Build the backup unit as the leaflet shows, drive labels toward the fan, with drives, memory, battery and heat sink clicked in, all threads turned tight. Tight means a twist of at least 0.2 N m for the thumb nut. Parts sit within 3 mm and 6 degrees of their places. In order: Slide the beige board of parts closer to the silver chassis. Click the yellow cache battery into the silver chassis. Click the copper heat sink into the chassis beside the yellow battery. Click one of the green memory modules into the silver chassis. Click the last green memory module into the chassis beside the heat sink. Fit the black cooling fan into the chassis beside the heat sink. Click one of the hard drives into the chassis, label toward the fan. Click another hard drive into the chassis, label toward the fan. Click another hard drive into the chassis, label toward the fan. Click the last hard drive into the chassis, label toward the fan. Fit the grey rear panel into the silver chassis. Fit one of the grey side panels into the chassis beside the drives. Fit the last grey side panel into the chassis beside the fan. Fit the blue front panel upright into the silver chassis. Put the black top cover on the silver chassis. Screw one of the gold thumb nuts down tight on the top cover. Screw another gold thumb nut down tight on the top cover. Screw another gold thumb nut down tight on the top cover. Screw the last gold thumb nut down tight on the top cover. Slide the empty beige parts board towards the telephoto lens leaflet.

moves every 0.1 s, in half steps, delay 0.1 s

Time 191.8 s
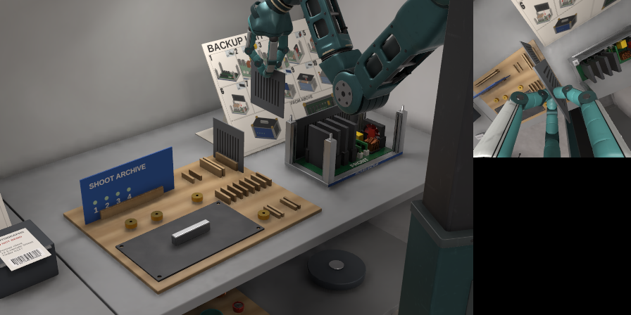C528 R524636616494600507594509467000t500494651i509505650m495503651e568630568

R597516496498502499500
R573532497
R547540498t500523485i473484478m530483473
R523538499t500518489i479488485m524486481
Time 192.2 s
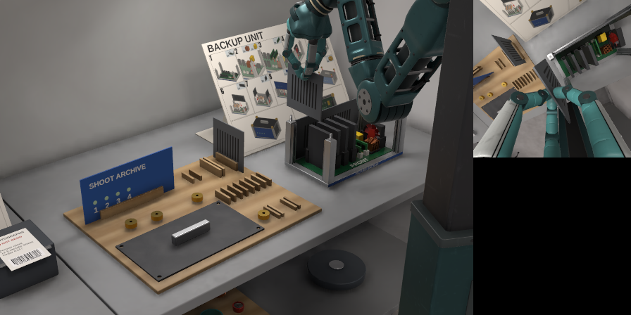C528 R540639615493600507593508465000t500494651i509505650m495503651e576634566

R507530500
R500518500
hold
hold
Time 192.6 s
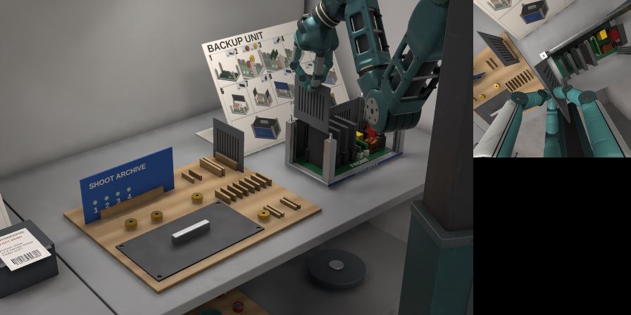C528 R543646615494600506594508465000t500494651i509505650m495503652e579637562

hold
R498500503497500498500
R497500505493500495500
R497502508491500496500
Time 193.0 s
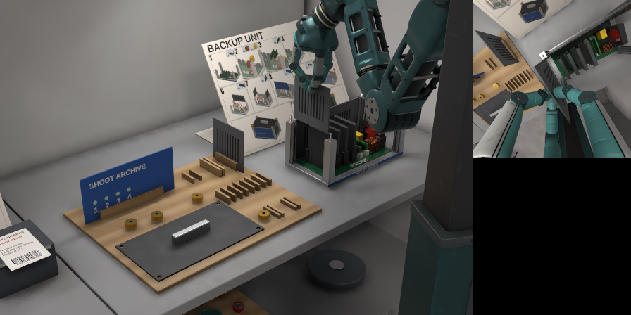C528 R543646615495600505594506465000t500494651i509505650m495503652e578636562

R497504508489500495500
R494506508490500493500
R493508507490498493500
R494510505492498494500
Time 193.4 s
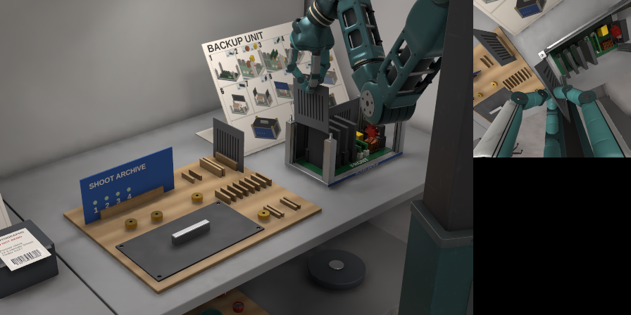C528 R542647617499600498594500465000t500494651i509505650m495503652e577634566

R495510504493498495500
R495510504
R497508505500502500500
R502508501505502503500
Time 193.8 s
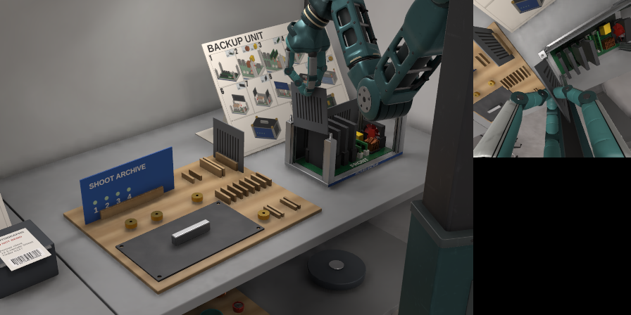C528 R541649617502600494594496466000t500494651i509505650m495503652e575632568

R503506495508502506500
R506506492510502507500
R507506490510502507500
R507508490509500508500
